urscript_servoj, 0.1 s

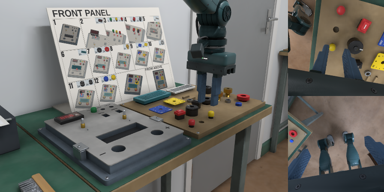R joints 113 26 -91 99 -68 95 -105, 412 -63 270, 0 0 -100, 0 -100 0, 110. L joints -30 109 7 135 83 -62 -3, 291 326 52, 0 1 -100, 83 56 0, 28. Torso joints 366. Base. Camera -337 581 269, 94 -14 -30, -15 -99 -1
servoj([1.9761, 0.4470, -1.5901, 1.7355, -1.1843, 1.6639, -1.8385]) # right
rq_move(0) # right
servoj([-0.5322, 1.8975, 0.1174, 2.3638, 1.4571, -1.0734, -0.0506]) # left
rq_move(190) # left
set_torso([0.366])
set_base([0.000, 0.000, 0.0000])

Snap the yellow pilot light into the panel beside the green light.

servoj([-0.6383, 1.9440, 0.1788, 2.3711, 1.4280, -1.0190, 0.0133]) # left
